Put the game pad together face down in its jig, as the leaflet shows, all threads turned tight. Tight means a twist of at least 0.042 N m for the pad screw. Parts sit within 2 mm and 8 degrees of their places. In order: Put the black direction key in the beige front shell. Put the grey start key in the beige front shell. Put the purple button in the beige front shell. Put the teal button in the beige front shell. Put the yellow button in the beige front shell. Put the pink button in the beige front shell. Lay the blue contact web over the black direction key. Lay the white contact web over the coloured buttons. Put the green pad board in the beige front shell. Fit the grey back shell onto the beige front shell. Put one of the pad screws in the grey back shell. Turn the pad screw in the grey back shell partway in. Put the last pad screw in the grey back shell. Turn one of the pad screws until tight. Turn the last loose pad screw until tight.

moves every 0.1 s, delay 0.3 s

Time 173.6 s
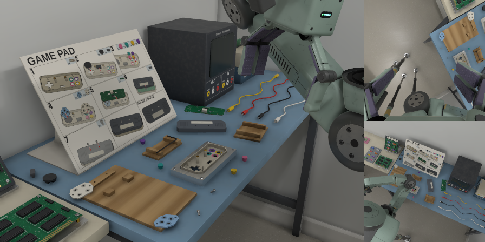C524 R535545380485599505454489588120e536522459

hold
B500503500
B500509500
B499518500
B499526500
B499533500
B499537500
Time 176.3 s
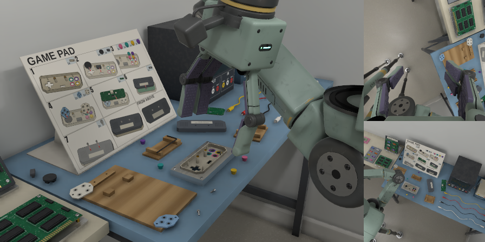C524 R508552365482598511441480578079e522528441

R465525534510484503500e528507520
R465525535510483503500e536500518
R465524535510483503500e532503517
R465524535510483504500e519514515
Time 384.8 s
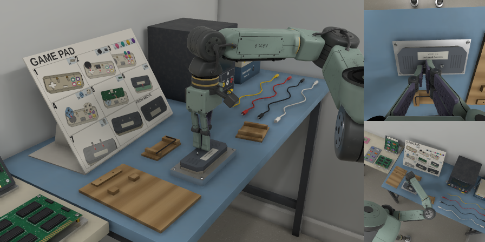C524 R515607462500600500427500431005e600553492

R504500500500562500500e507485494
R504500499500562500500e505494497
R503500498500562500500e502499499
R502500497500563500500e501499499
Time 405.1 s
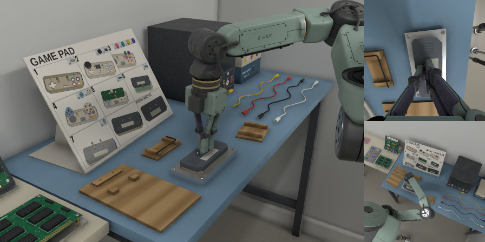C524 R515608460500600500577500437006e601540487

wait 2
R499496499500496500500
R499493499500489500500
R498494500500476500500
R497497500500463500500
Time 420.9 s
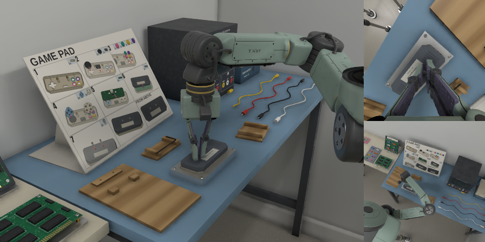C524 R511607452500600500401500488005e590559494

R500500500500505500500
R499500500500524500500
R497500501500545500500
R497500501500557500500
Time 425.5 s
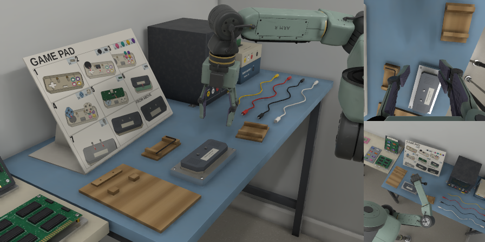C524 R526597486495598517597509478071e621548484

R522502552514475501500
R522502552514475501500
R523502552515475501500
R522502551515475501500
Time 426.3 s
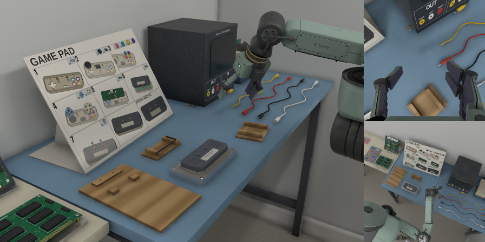C524 R545598528471586541586506550092e646567471

R517505552514477501500
R511507546510483501500
R506508538505491501500
R501509534
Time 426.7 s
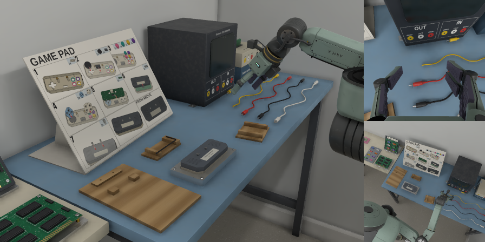C524 R554599550454577543564495577092e649578469

R499510533501499500500
R497511532501500500500
R496512532
R495512531
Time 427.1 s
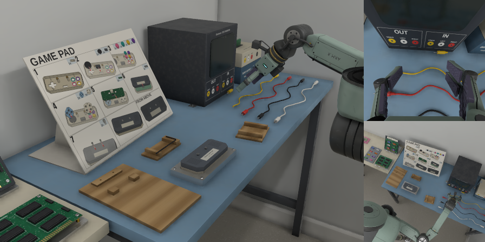C524 R557603566448574542554490584092e643582474

R496512531
R497509524
R497506516
R497503508
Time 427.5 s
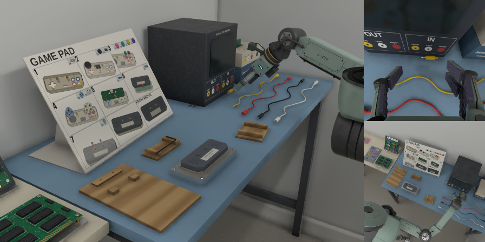C524 R555608581447574542553490584092e634583480

hold
hold
hold
R499500501
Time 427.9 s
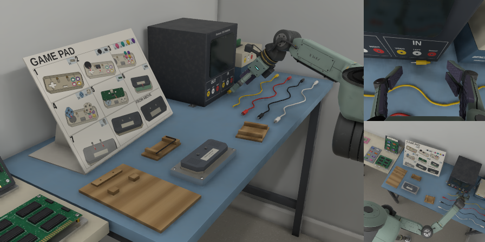C524 R555610586448574542553490584092e631583482

R498502502499500499500
R497503503
R497503503499500499500
R497503503499501499500
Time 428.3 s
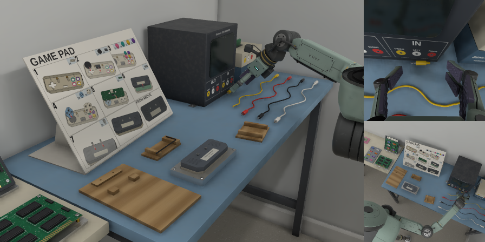C524 R554610586448574543554490584092e630582483

R496503503499501498500
R496504504
R497504504499500499500
R498504504499500499500
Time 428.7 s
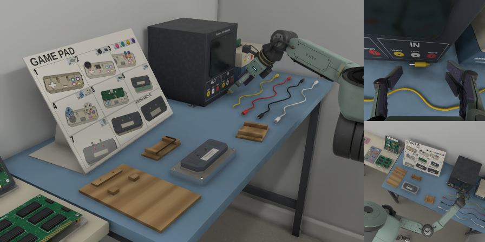C524 R553612587449576542554490584092e628582484

R496503503499500498500
R496503503
R497503503499500499500
R498504504
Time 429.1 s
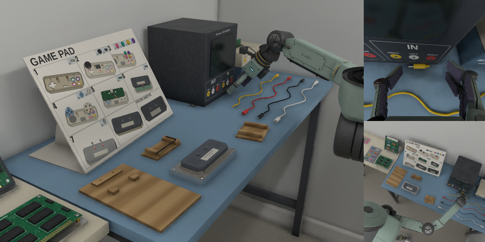C524 R552613589451577540554490584092e625581486

R497504504
R498504503
R499502502
hold
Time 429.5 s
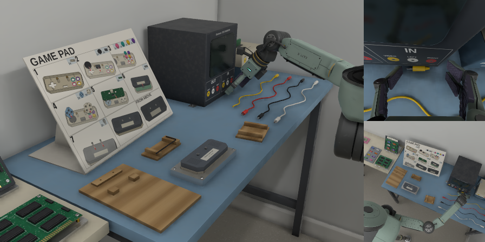C524 R550615590452578540553491584092e622581487

R500500500500500499500
hold
hold
R500501501
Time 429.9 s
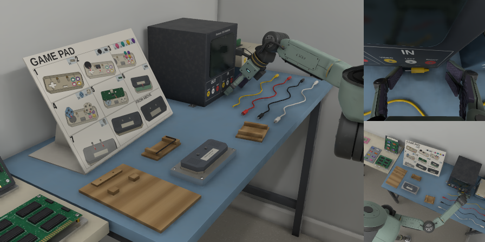C524 R550615591452578539554491584092e621581487

R500502503
R501502504
R502502504
R503502504500502500500
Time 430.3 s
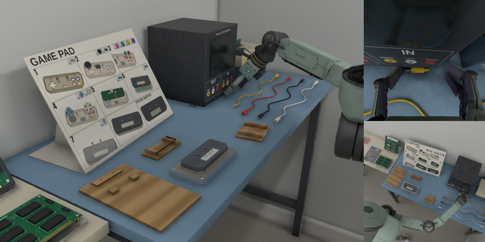C524 R550615591452579539553490584092e621581488

R504502503500504499500
R506502503500505499500
R506502502500506499500
R507502501500507498500
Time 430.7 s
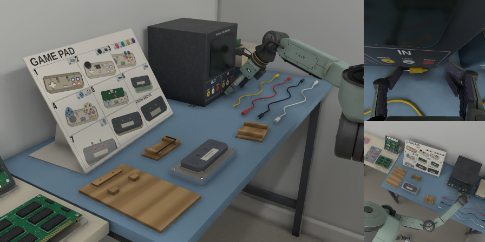C524 R551615592452579539554491584093e620581488

R507501500500508498500
R508502499499508498500
R508502499499508498500
R506502500499506498500
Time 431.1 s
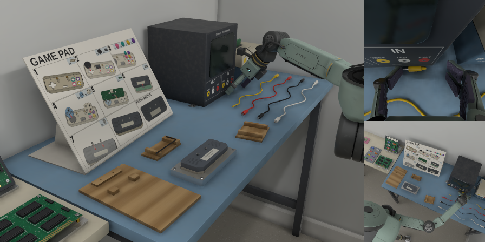C524 R553615592457580543561491579092e622579487

hold
R501502500500501499500
hold
hold
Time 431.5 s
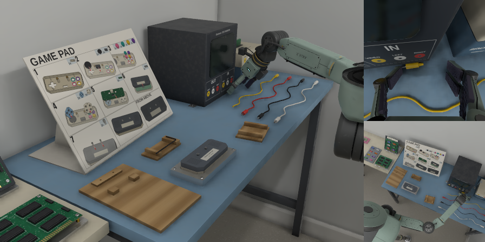C524 R555615592462581545568491572092e623578487

hold
R500501502501498499500
R498501503501494500500
R496502504501492501500
R495502505501491501500
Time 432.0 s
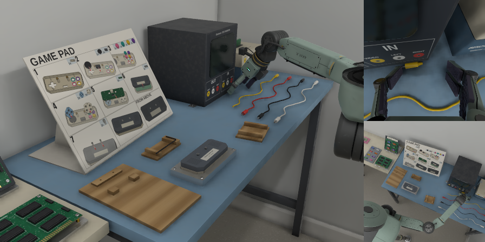C524 R555615592462581545568491573092e623578487

R495501505502491501500
R495501505502491501500
R496501505502493501500
R499501505501496500500
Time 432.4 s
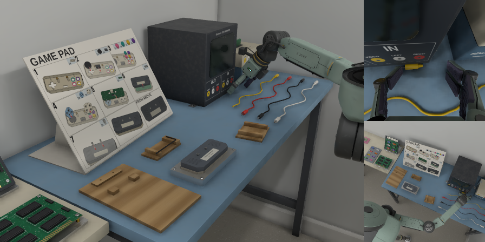C524 R554615593457580542560491579092e621579488

R502501505501500500500
R504501504501505500500
R506501503501508500500
R506501502500510499500
